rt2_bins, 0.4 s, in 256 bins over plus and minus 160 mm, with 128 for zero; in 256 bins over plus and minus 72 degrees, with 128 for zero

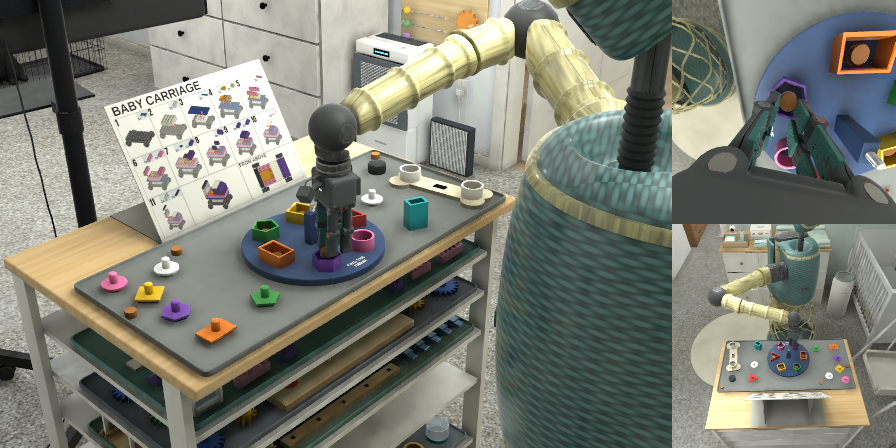R 580 -236 71, 0 0 -100, 79 -62 0, 21. Base. Camera -17 1060 871, 37 -80 -47, -91 -41 -2

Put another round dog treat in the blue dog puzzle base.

0 129 129 132 128 128 128 185 128 128 128
